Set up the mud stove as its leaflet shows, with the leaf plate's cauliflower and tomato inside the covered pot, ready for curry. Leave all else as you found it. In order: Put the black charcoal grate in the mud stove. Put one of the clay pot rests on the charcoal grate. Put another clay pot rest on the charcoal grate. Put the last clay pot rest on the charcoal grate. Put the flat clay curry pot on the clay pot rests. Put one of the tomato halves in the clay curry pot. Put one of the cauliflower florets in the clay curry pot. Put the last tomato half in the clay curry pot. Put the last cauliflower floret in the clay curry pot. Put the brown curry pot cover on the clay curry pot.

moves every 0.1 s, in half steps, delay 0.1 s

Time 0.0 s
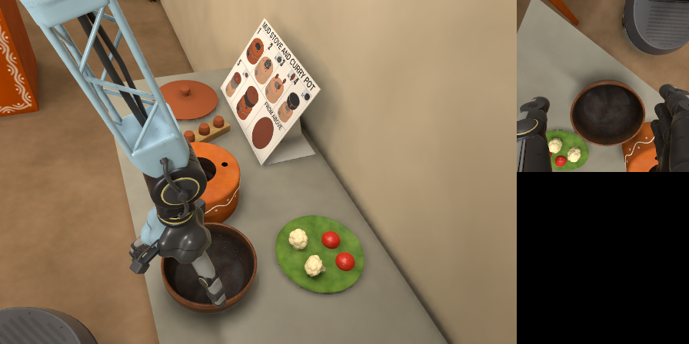C546 R479682356500600500419500558152t500408676i530590678m500590678r470590678e439504343

hold
B505500500
B518500500
B533500500
B545500500
B551500500
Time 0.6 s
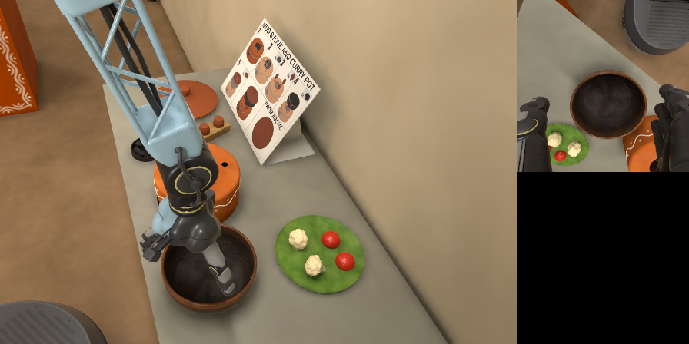C546 R484682363500600500419500558152t500408676i530590678m500590678r470590678e443504349

B550500500
B541500500
B527500500
hold
hold
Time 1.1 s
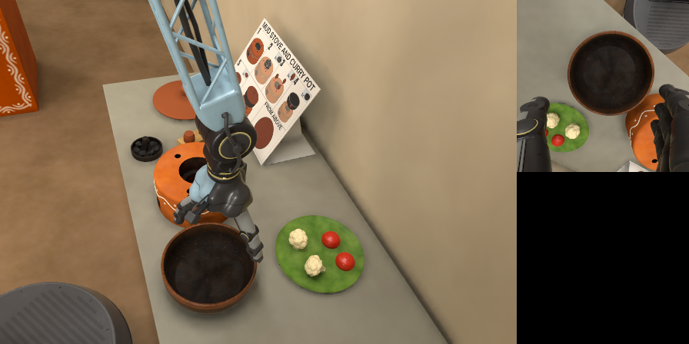C546 R497682381500600500419500558152t500408676i530590678m500590678r470590678e456504367

hold
hold
hold
Ri500504499r500504499
Ri500514494r500514494
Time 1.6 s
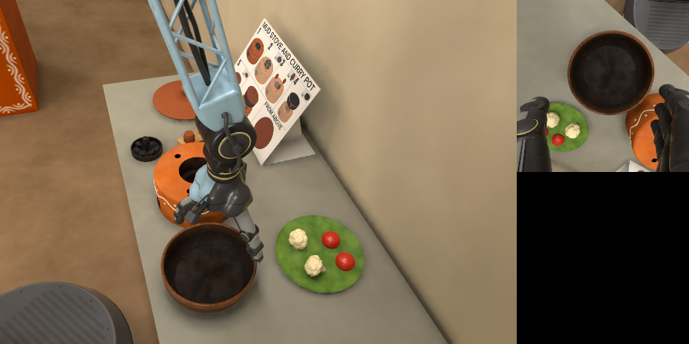C546 R496682380500600500419500558152t500408676i530591678m500590678r470591678e457504367

R500500500i500522488r500522488
Ri500521488r500521488
Ri500516489r500516489
Ri500514489r500514489
Ri500506495r500506495
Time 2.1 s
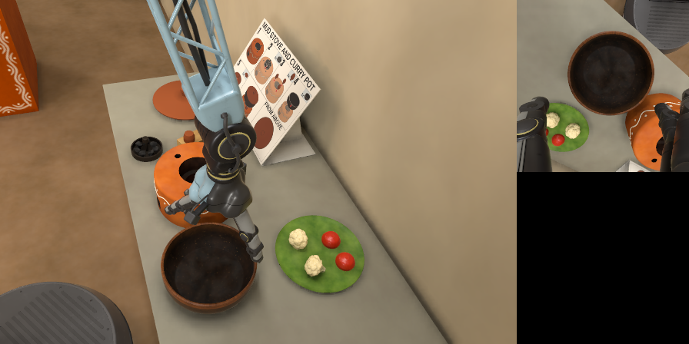C546 R496682380500600500419500558152t500407676i530616665m500590678r470616665e456504367

hold
Rt500501500i500508493r500508493
R494500508t500504500m500496500
R489502519t500507500m500493500
R477504540t500510500m500490500
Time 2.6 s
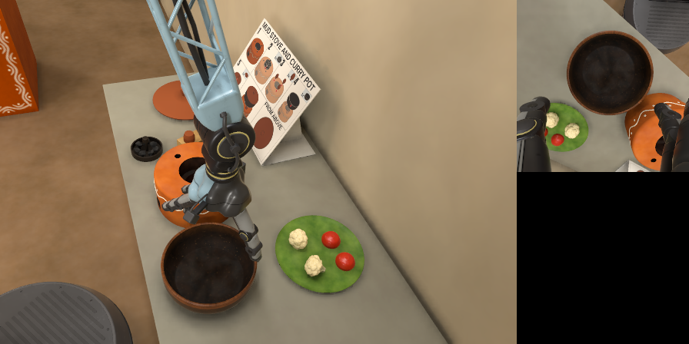C546 R495682381500600500419500558152t500410676i530622660m500588678r470622660e456504368

R463506563500500503500t500511500m500490500
R453506581t500510499i500502498m500489499r500502498
R448506590503500503500t500508499m500489499
R444508594t500507500m500490500
R444508594502498504500t500506500m500490500
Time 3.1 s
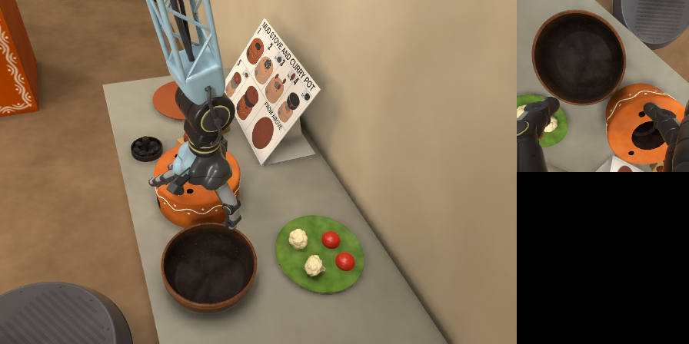C546 R484683400498600502419498558123t500424676i530622660m500571678r470622659e456503382

R446508596502498504500t500507500m500489500
R444508594t500507500m500488500
R444508591503500503500t500508500m500488500
R444508594t500508500m500488500
R446508593503500503500t500509500m500488500
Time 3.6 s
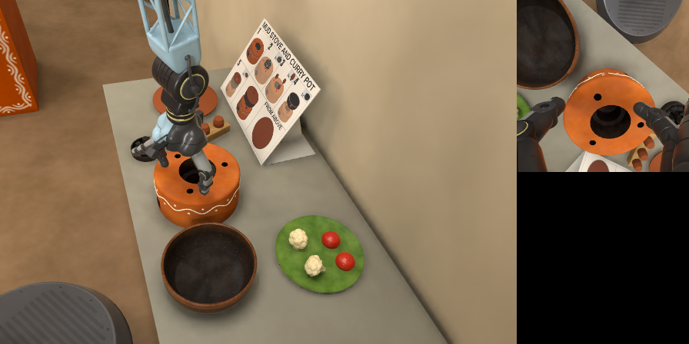C546 R467686428496600503419495558096t500434676i530622660m500553678r470622660e453504408

R444508594503498503500t500509500m500488500
R444508594502498504500t500509500m500488500
R446510593502500504500t500509500m500488500
R446510593503500503500t500509500m500488500
R446508593503500503500t500509500m500489500
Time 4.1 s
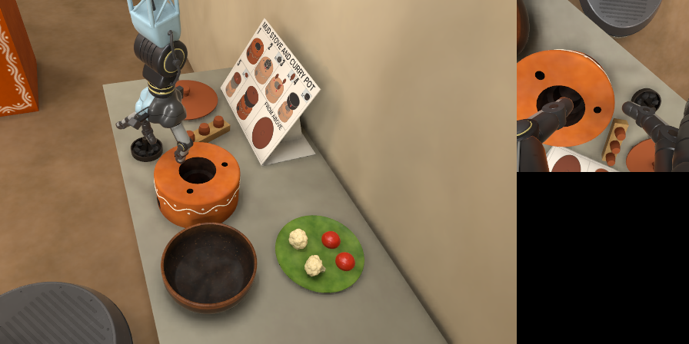C546 R454688450493600504419492558069t500445676i530622660m500538678r470622660e448506424

R447512591503500503500t500510500m500495500
R448518590503498503500t500511500m500496500
R450532584t500512500
R454544576503498503500t500512500
R459550567503500503500t500512499
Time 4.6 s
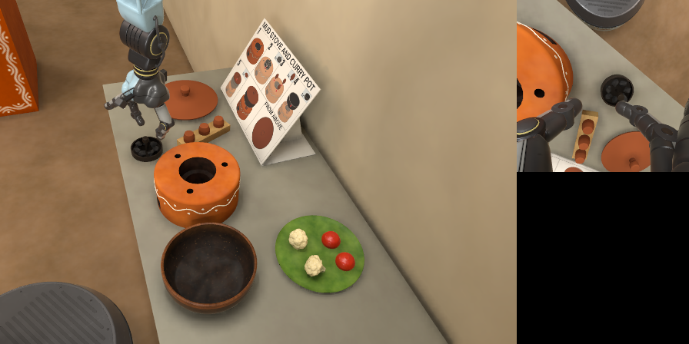C546 R440694474491599506418489557047t500459676i530622660m500529678r470622660e441511443

R465550560503500503500t500504499i500502498m500492498r500502498
R473542548i500503497m500499500r500503497
R481528531t500502500m500501500
R493514515t500505499i500503497m500497499r500503497
R497504503502500501500t500500501i500504497m500502500r500504497
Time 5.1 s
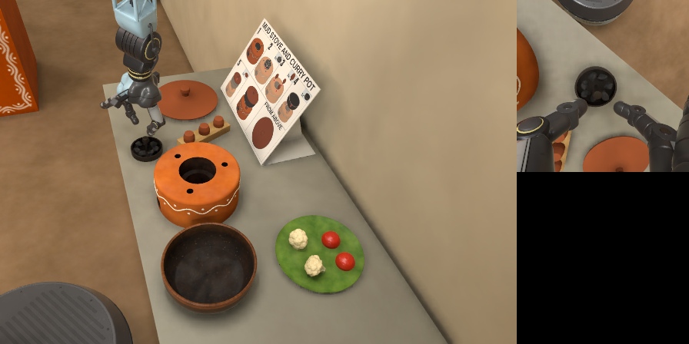C546 R432705486490599507418488556038t500466676i530621660m500527678r470621660e439523456

Rt500502500
Ri500504496m500504501r500504496
R498500499t500502500i500502498r500502498
R501508498
R504518498
